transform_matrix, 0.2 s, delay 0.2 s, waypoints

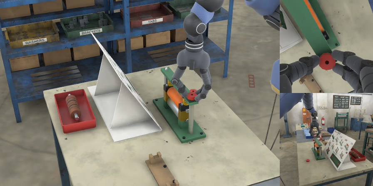R 661 -61 190, 1 0 -100, -74 67 -1, 24, tips 0 -25 176, 15 20 177, -15 23 177. Base. Camera 1438 1013 1034, -39 -75 -54, -87 48 -3
matrix: -0.668 -0.744 0.011 0.661 -0.744 0.668 -0.002 -0.061 -0.006 -0.010 -1.000 0.190; gripper: 0.024; thumb: 0.000 -0.025 0.176; index: 0.015 0.020 0.177; middle: -0.015 0.023 0.177
base: 0.000 0.000 0.000

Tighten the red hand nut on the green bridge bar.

matrix: -0.999 -0.046 0.009 0.661 -0.046 0.999 -0.002 -0.058 -0.008 -0.003 -1.000 0.190; gripper: 0.010; thumb: 0.000 0.004 0.163; index: 0.015 0.003 0.170; middle: -0.015 0.001 0.168
base: 0.000 0.000 0.001
